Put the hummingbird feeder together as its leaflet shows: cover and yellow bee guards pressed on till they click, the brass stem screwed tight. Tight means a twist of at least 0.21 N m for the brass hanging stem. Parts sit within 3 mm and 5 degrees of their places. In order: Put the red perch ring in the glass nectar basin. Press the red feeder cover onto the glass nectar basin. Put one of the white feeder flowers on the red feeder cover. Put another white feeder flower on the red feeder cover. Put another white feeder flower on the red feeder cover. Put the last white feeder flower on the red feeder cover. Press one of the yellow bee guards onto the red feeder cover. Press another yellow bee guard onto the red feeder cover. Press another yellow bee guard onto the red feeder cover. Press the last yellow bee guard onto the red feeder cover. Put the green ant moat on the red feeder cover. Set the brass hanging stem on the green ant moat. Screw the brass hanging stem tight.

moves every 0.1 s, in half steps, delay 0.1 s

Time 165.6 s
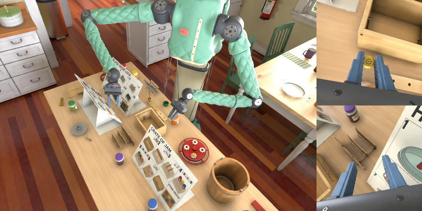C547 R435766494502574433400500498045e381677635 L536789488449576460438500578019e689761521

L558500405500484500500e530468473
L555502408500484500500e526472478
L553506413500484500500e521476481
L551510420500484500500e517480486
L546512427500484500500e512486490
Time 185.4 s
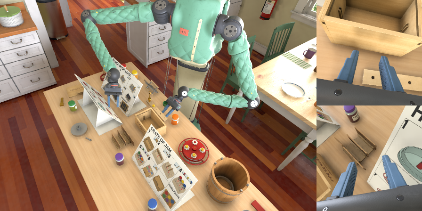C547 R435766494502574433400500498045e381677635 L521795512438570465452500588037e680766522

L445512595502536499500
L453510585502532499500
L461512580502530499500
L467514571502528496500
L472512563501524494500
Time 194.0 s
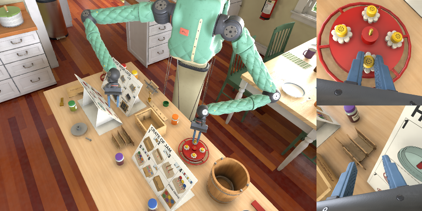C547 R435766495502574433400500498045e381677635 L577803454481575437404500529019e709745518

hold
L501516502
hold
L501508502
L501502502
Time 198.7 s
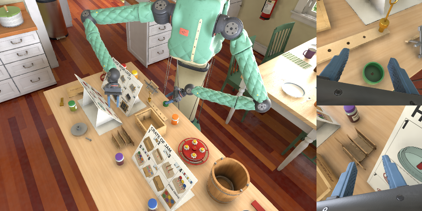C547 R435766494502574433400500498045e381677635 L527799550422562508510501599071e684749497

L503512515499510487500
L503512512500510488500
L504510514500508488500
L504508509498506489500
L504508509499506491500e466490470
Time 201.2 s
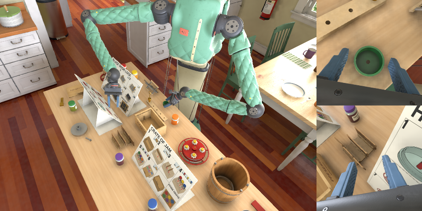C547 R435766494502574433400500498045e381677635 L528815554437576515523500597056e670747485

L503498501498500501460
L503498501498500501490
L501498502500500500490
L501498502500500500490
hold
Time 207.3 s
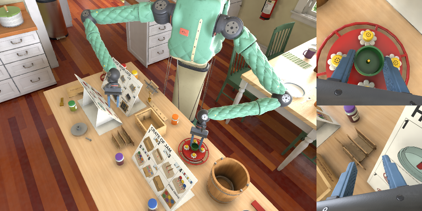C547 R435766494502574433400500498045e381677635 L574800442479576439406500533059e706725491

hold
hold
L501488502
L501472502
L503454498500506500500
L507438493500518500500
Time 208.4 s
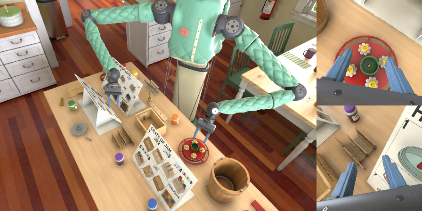C547 R435765494502574433400500498045e381677635 L577772440467582453419501559059e717701485

L495396529527514480500
L487404539530506476497
L479414549530498476500
L473424558531490478496
L467436564529486479500
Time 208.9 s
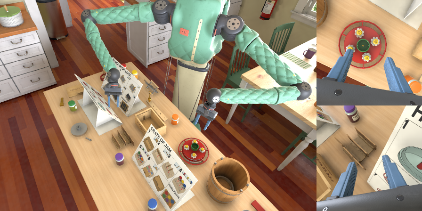C547 R435766494502574433400500498045e381677635 L573748451483596478421500561055e708694474

L465444570527482480500
L461452575527480483500
L453458582527478483500
L447464587528476484500
L441470593526474488497e392518451
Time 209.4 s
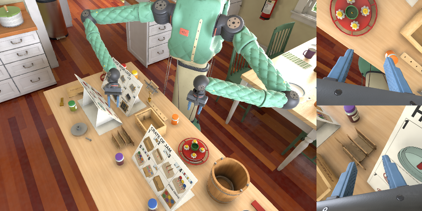C547 R435766494502574433400500498045e381677636 L561736471500600500411500545055e685701461

L438476595522474490500e399490446
L437484598521474491500e401494454
L436490596517476494500e405492459
L435498594514476496500e401502469
L435504592511478498500
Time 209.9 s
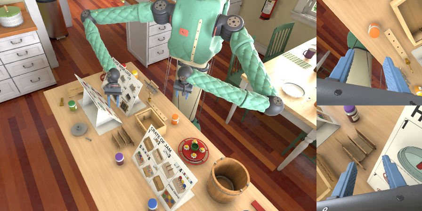C547 R435766494502574433400500498045e381677636 L544733496505598518403501523052e659699449

L437510591509482499497
L437514591506482501500
L437518586503484501500
L437524586501486502500
L437530583498488501500
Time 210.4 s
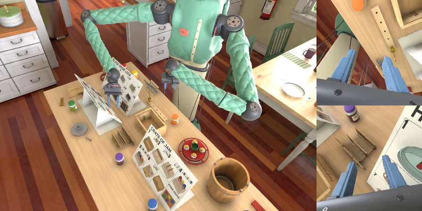C547 R435766494502574433400500498045e381677635 L526738520503597522400501508049e632712450

L439534582494490502500
L441538578494492502500
L441544578491492501500
L443550575488494500500
L446556571487498501500
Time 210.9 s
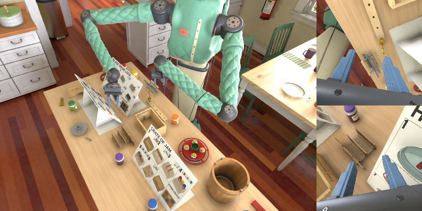C547 R435766495502574433400500498045e381677635 L509750541501599515400501500049e605723457

L451562565487500501500
L456564557487500501500
L464564547489500502500
L473562536489502502500
L481560526491502501500
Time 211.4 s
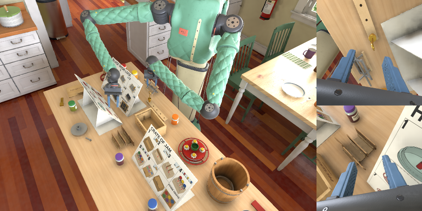C547 R435766495502574433400500498045e381677635 L498768555501600504400501500049e587730467

L487556520494502502500
L493546514496500500500
L497540509496500500500
L499530506
L499522503
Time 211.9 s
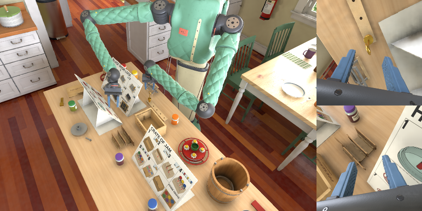C547 R435766494502574433400500498045e381677635 L495781558501600500400501501049e584734471

L501512502
hold
L503498501
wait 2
L505512504
L508528505
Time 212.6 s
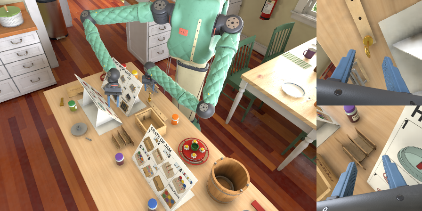C547 R435766494502574433400500498045e381677635 L495783559500600500400500501049e585735472

L507546503
L504558502501500502500
L504562502
L503562501
L503550501
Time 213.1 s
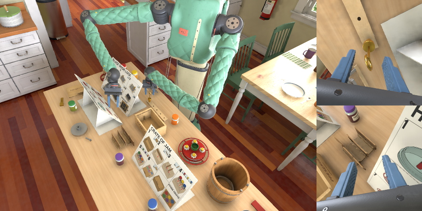C547 R435766494502574433400500498045e381677635 L495797559500600500400500501049e588740474

L503538501
L503528501
L503522501
L503512501
hold
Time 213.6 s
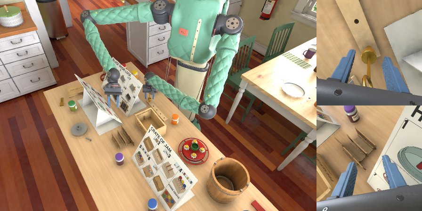C547 R435766494502574433400500498045e381677635 L495807559500600500400500501049e590743476

hold
L501496502498500501460
L501498502498500501460
L503498501500500500460
hold
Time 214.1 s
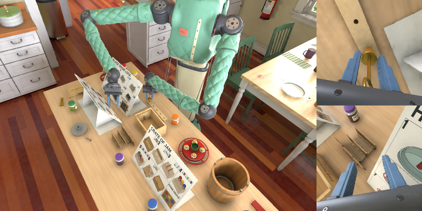C547 R435766494502574433400500498045e381677635 L495807559500600500400500501026e590743476

L503498501
hold
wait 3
L503480501
L503462498
L512446482500492500500
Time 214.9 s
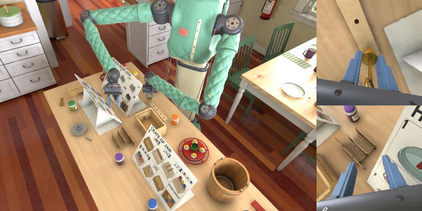C547 R435766494502574433400500498045e381677635 L495803559500600500400500501026e589741475

L526444462500482500500
L542450440500472500500
L553462423500466500500
L556468414500464500500
L558474413500464500500
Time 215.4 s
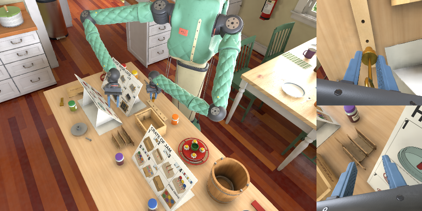C547 R435766494502574433400500498045e381677635 L506792542499600500403500475026e607737467

L558478413500462500500
L559478414500462500500
L561480413499462498500
L562482412499462498500
L563486409500462500500
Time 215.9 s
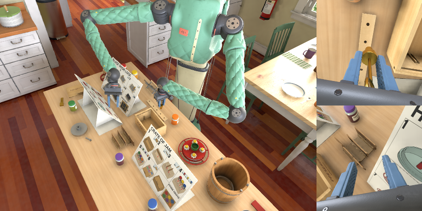C547 R435766495502574433400500498045e381677635 L521787518500600500418500443026e634732462

L563486409498462501500
L563488414498464501500
L563488414500464500500
L562490412500462500500
L564492411499462498500
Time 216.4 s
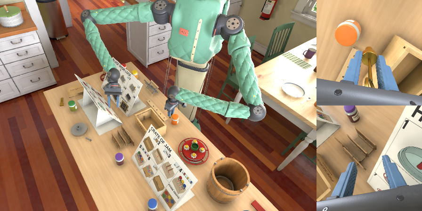C547 R435766494502574433400500498045e381677635 L538784493499600500443500418026e660724462

L564494411499462498500
L565496413498462501500
L567498412498462501500
L568500413500464500500
L563500417500466500500
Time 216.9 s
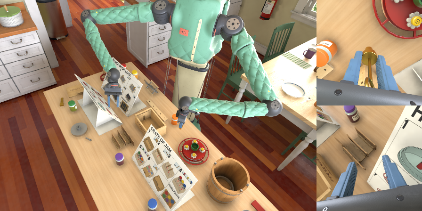C547 R435766494502574433400500498045e381677635 L555784469500600500475500403026e681717466

L560500423500466500500
L552502433498470501500
L548504441498474501500
L543506449500476500500
L539506453500480500500e516486502
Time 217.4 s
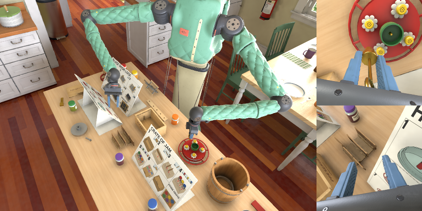C547 R435766494502574433400500498045e381677636 L568785451500600500502500400026e692712470

L533506462499484498500
L525504469498486501500
L519506481500490500500
L514506489500494500500
L507502493
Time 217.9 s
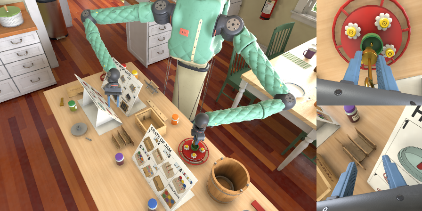C547 R435766494502574433400500498045e381677636 L574788443500600500513500401026e695710471

hold
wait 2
L502500503
L504504502
L506506501
L504506502
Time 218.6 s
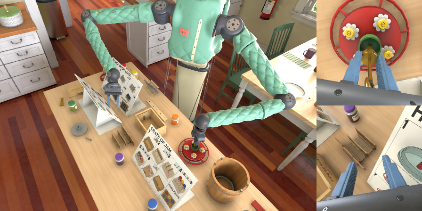C547 R435766494502574433400500498045e381677636 L574789443500600499513500401026e696710471

L504508502
L501508502
L501508502
L501508502
L503508501
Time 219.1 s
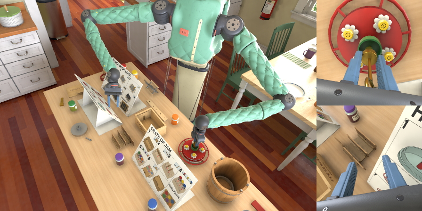C547 R435766494502574433400500498045e381677636 L574791443500600499513499401026e695711472

L502508503
L502494503
hold
hold
hold
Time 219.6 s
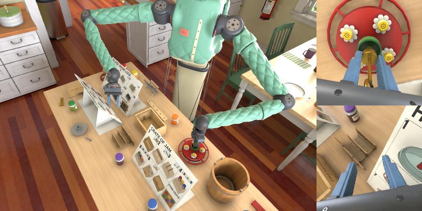C547 R435766494502574433400500498045e381677636 L574791443500600499513499401026e695711472

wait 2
L503498501
hold
L503500501
L503502501
L503506501
L503508501
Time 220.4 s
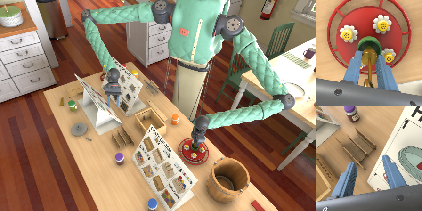C547 R435766494502574433400500498045e381677636 L575792443500600499513499401026e695711472

L503506501
L501506502
L501496502
hold
hold
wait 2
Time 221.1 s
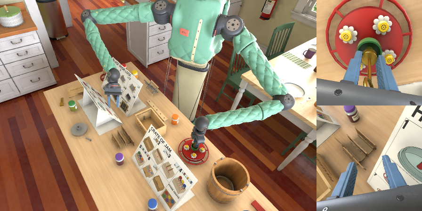C547 R435766494502574433400500498045e381677636 L575793443500600499513499401026e695712472

hold
L501498502501514502500
L501500502501532502500
L501500502500546500500
L501500502500556500500
L501500502500576500500
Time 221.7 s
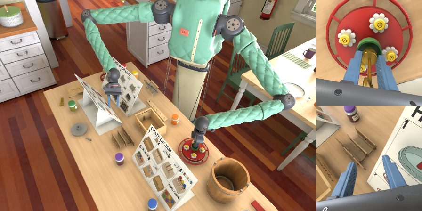C547 R435766495502574433400500498045e381677636 L575793443500600499487499401026e695710471

L501500502500596500500
L501500502500604500500
L501500502500606500500e487478480
L501500502500606500500
L501500502500600500500
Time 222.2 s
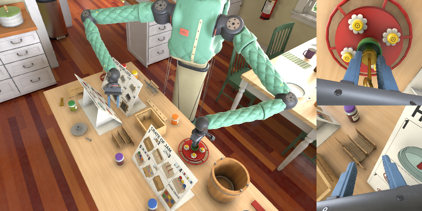C547 R435766494502574433400500498045e381677635 L575793443500600500414500449026e694704467

L501500502500576500500
L501500502500548500500
L501500502500536500500
L501500502500536500500
L501500502500536500500
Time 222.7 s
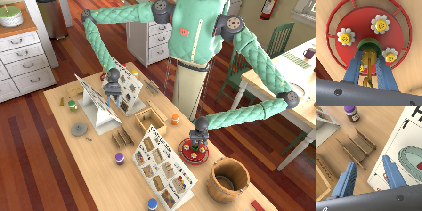C547 R435766494502574433400500498045e381677636 L575793443499600500400499503026e694701466

L501500502500534500500e488492489
L501500502500534500500
L501500502500534500500
L501500502500534500500
L501500502498534501500
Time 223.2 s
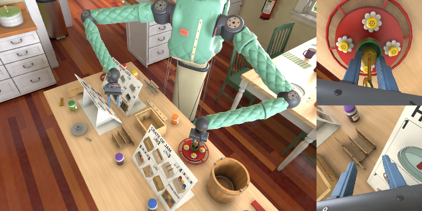C547 R435766494502574433400500498045e381677636 L575794443500600501407499536026e693698464

L501500502498534501500
L501500502500540500500
L501500502499564498500
L501500502499586498500
L501500502500582500500
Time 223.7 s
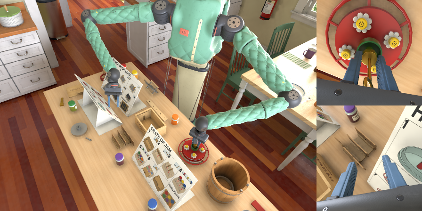C547 R435766494502574433400500498045e381677636 L575794443500600500434500575026e692696462

L501500502500562500500e487488487
L501500502498536501500
hold
hold
L501496502500500500500
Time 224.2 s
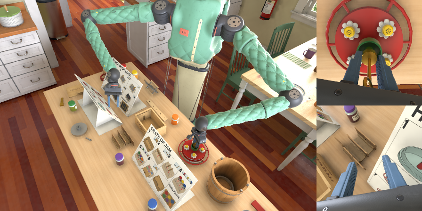C547 R435766494502574433400500498045e381677636 L575794443500600500467500594026e692693461

L501494502500500500511
hold
hold
hold
L503498501500496500500
L503500501500484500500
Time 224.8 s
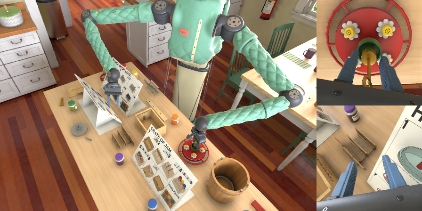C547 R435766495502574433400500498045e381677636 L575793443500600500466500594037e692693461

L503504501500468500500
L503504501500454500500
L501500502500440500500
L501496502500420500500
L502498503500400500500
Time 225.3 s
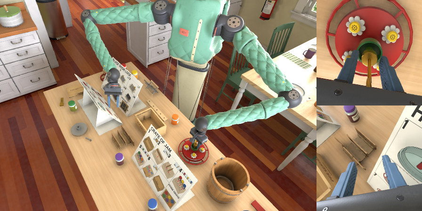C547 R435766494502574433400500498045e381677636 L574794443500600500432500573037e692697463

L503498501498390501500e498522508
L503498501498388501500
L503498501500388500500
L501500502500388500500
L501498502500390500500
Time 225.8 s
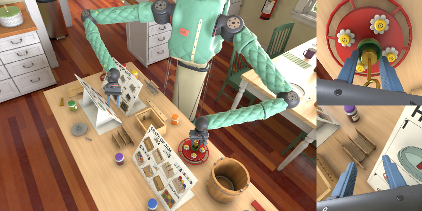C547 R435766495502574433400500498045e381677636 L575794443500600500402500479037e694703467

L501498502500390500500e495524508
L503498501500390500500
L503498501500392500500
L503498501500392500500
L503498501500388500500
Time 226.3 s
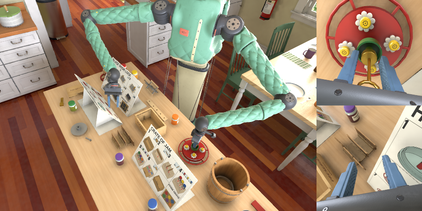C547 R435766494502574433400500498045e381677636 L575794443500600500468500405037e695710471

L501498502498390501500e494528513
L501498502498388501500
L501498502500390500500
L502500503501390502500
L503498501500390500500e493530514
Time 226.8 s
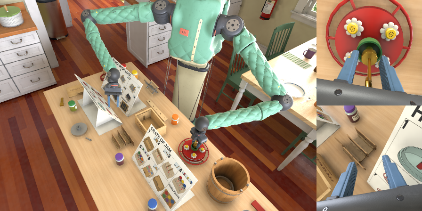C547 R435766494502574433400500498045e381677636 L574794443500600500566500424037e695718476

L503498501500390500500
L502498499500390500500
L502500503500388500500
L501498502500388500500e489536519
L501498502498388501500
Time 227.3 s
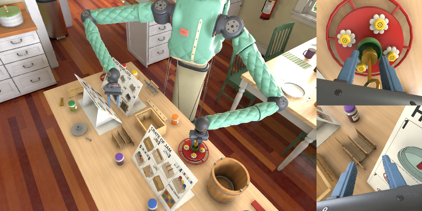C547 R435766494502574433400500498045e381677636 L575794443500600500598500518037e694726482

L503498501498390501500
L504500502500390500500
L503498501500392500500e482542524
L501498502500394500500
L501498502500408500500
